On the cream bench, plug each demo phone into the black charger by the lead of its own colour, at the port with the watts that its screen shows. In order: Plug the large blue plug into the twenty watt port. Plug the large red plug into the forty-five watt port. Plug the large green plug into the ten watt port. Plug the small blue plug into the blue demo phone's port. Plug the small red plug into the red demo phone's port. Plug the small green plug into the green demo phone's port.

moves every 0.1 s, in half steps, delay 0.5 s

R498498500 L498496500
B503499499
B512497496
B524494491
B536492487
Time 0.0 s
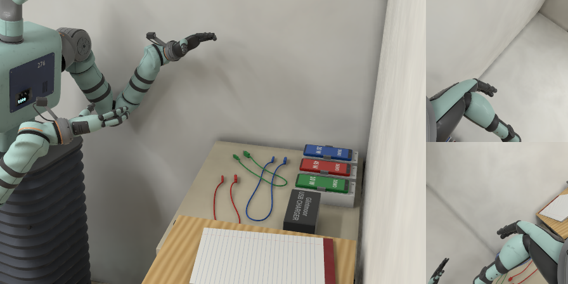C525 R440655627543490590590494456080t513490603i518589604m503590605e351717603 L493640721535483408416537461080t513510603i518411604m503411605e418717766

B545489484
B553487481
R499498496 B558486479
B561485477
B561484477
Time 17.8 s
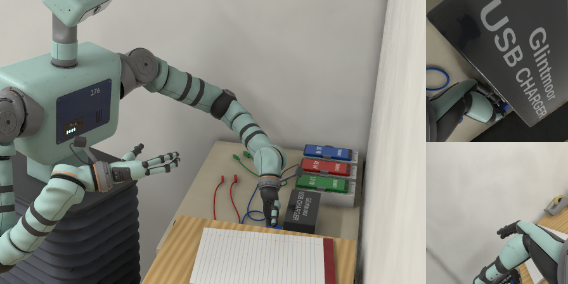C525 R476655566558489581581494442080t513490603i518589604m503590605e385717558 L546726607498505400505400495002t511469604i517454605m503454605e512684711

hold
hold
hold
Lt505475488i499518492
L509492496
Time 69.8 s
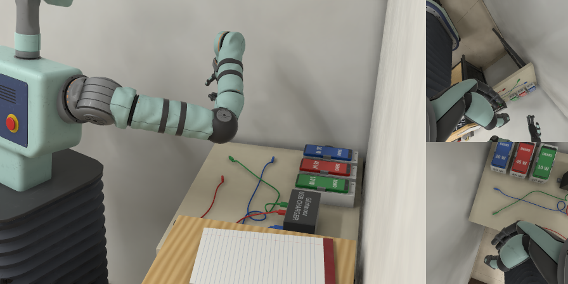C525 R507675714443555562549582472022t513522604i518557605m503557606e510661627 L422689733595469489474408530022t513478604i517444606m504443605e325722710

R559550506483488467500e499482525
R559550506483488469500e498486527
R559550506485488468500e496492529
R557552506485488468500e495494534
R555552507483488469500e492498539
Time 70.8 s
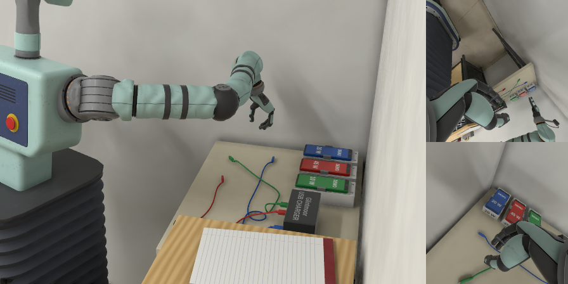C525 R545705716479595525591528471022t513522604i518557605m503557606e509653641 L422689733595470489474408530022t513478604i517444606m504443605e325722709

R495524505495496489500e494510518
R496512501e496506511
hold
hold
hold
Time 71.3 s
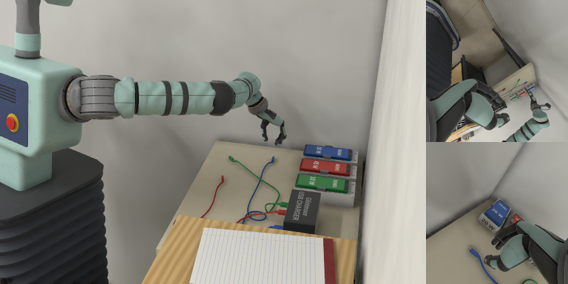C525 R552718718499599512597504477022t513522604i518557605m503557606e507655648 L422689733595469489474408530022t513478604i517444606m504443605e325722709

hold
R496496501
R494496501
hold
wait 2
R500508500
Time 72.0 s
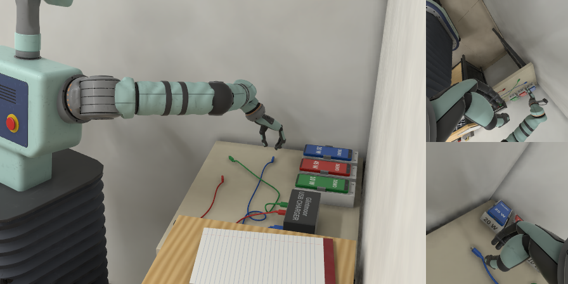C525 R552721718502599511598500478022t513522604i518557605m503557606e506655649 L422689733595469489474408530022t513478604i517444606m504443605e325722710

R502522502e492508520
R505536503498500498500e488510527
R507542503e484520530
R504538501500502500500e485526524
R502528502e487524517
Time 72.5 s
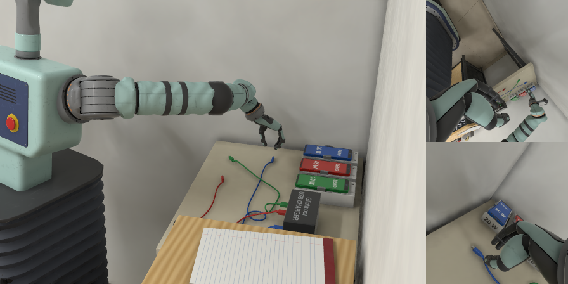C525 R552722719502599511598500478022t513522604i518557605m503557606e506656650 L422689733595469489474408530022t513478604i517444606m504443605e325722710

R500522500e491520514
R498512500e492514510
R498502500
R498500498
hold
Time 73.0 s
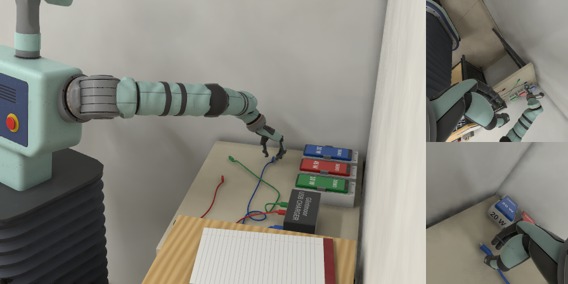C525 R554734720502599510597500478022t513522604i518557605m503557606e503660656 L422689733595469489474408530022t513478604i517444606m504443605e325722710

hold
R498498498t500505500i500495500m500495500
R498494498
Rt500505500i500495500m500495500
Rt500504500i500495500m500495500
Rt500504500i500495500m500495500
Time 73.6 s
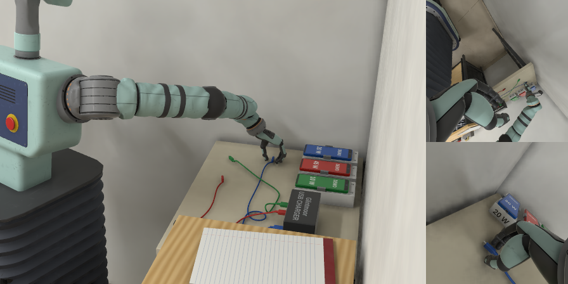C525 R554734720503599510597500478022t513522604i518557605m504556605e502662657 L422689733595469489474408530022t513478604i517444606m504443605e325722710

Rt500504500i500494500m500495500
Rt500504500i500494500m500495500
Rt500501500i500494500m500495500
Rt500504498i500496498m500499499
Rt501514495i499491496m500497498
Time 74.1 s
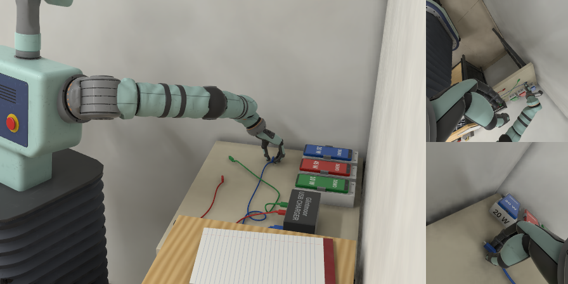C525 R554734720502599510597500478008t513528604i518549606m504549605e502661656 L422689733595469489474408530022t513478604i517444606m504443605e325722710

Rt502523490i499487493m500495496
Rt503525489i498485493m500493496
Rm501492496
hold
Ri494488494
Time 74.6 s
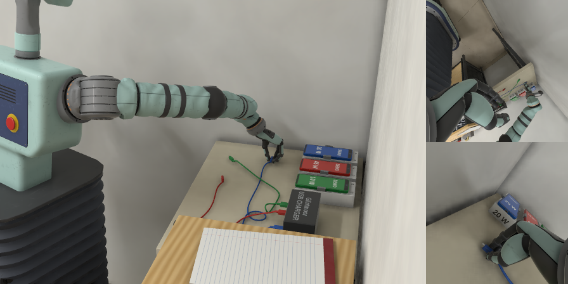C525 R554734720502599510597500478003t513530604i518545605m503546605e502661656 L422689733595469489474408530022t513478604i517444606m504443605e325722710

hold
hold
Ri496486493
Rt504523490i496487493
Rt503514494i498494496m500497497
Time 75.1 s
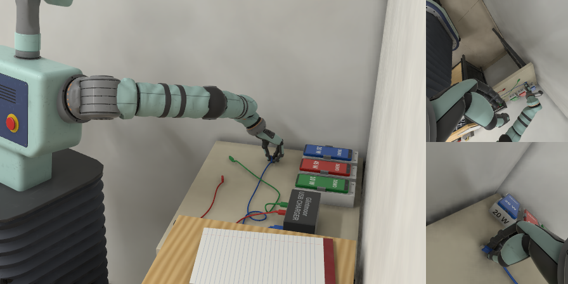C525 R554734720502599510597500478001t512531604i522542605m504547605e502661656 L422689733595469489474408530022t513478604i517444606m504443605e325722710

Rt502498499i500507500m499507499
Rt502488501i499515501m499509500
Rt502486501i500515500m499511500
Ri499512500m500509501
Rt500495500i499505500m500505500
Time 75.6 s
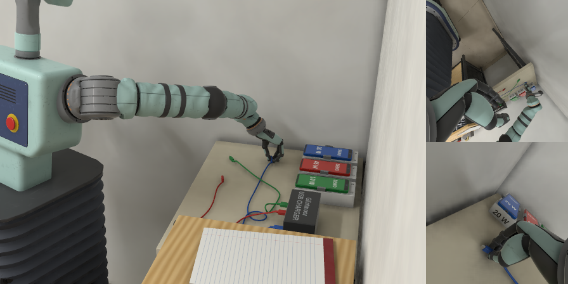C525 R554734720502599510597500478001t511531604i520543605m504547605e502661656 L422689733595469489474408530022t513478604i517444606m504443605e325722710

hold
hold
Ri500499500
hold
hold
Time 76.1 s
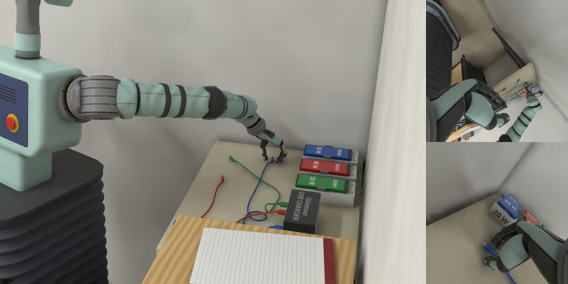C525 R554734720502599510597500478029t513519604i518561605m504560605e502661656 L422689733595469489474408530022t513478604i517444606m504443605e325722710

R497492497
R497482497
R497468497
R496452493
R496442493
R497448495
R497464495
R497480497
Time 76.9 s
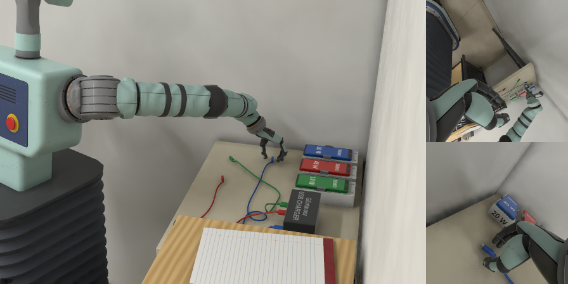C525 R554730719503599510597500478030t513518604i518560605m504560605e503659655 L422689733595469489474408530022t513478604i517444606m504443605e325722710

hold
hold
hold
R498510498500496500500t500503500i500497500m500497500
R498524500500494500500i500498500m500499500
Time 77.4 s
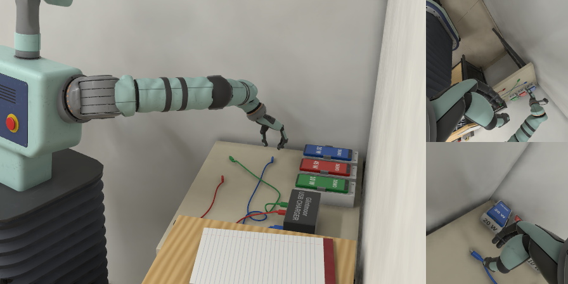C525 R553720718502599510597500478030t513518604i518560605m504560605e506652652 L422689733595469489474408530022t513478604i517444606m504443605e325722710

R498536500502492500500t501511498i500493499m500497499
R498546500502492498500t500501500i499500500m500500501
R498542502500494498500t500507499i500495499m500497500
R498532502500496500500t499497501i500501501m500499501
R498520500t500504499i500497499m500498499
R498512498t500497501i500502501m500499500
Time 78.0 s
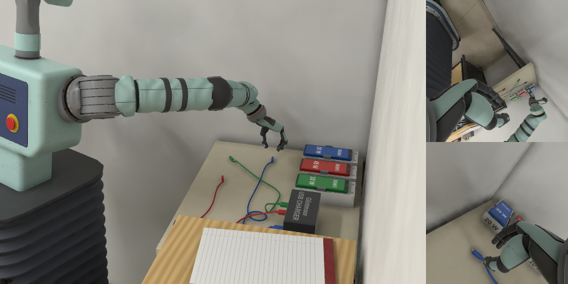C525 R553724719502599510598500481025t513520604i518558605m504559605e506655652 L422689733595469489474408530022t513478604i517444606m504443605e325722710

Ri500502500m499500500
Rm500501501
Rt500498500
hold
Rt500503500i500498500m500498501
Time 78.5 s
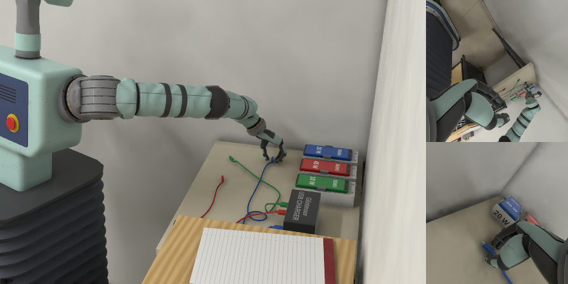C525 R553734719502599511599500485017t513525604i518554605m504556605e504661654 L422689733595469489474408530022t513478604i517444606m504443605e325722710

R498498500t500505500i500496500m500496500
R498496500i500496500m500496500
R498496498t500505500i500496500m500495500
Rt500504500i500496500m500496500
R498494498t500504500i500496500m500496500
Rt500504500i500495500m500495500
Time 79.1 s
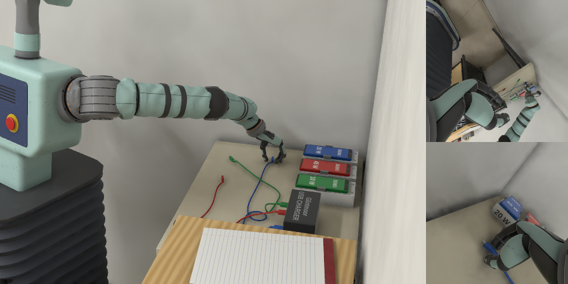C525 R553734719502599511599499485019t513524604i518556605m503555605e504661654 L422689733595469489474408530022t513478604i517444606m504443605e325722710

Rt500504500i500495500
Rt500501500i500495500m500495500
Rt500505498i500497499m500499499
Rt501515494i499492496m500497498
Rt502524489i499488493m500495496
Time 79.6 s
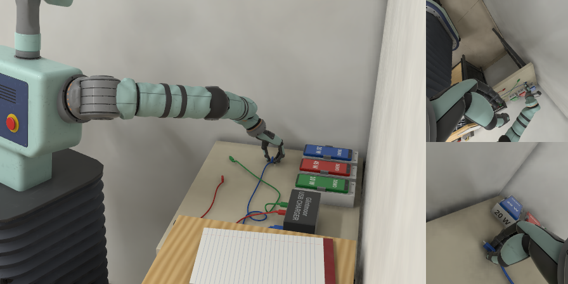C525 R553734719502599511599500485006t513530604i518549605m504549605e504660654 L422689733595469489474408530022t513478604i517444606m504443605e325722710

Rt503524489i499486493m500493496
Ri499485493m501492496
hold
hold
Ri497486494
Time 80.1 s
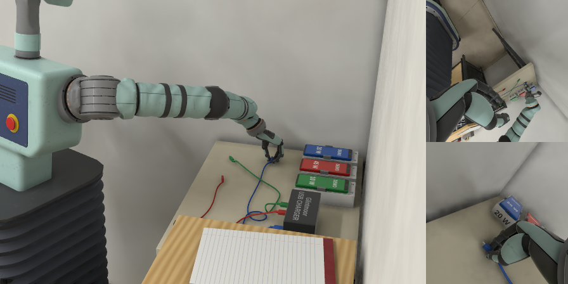C525 R553734719502599511599500485002t513532604i518547605m503547605e504660654 L422689733595469489474408530022t513478604i517444606m504443605e325722710

R498494498
R498488498
R498480498502502500500
R500470498505504503500
R499462496508506507500
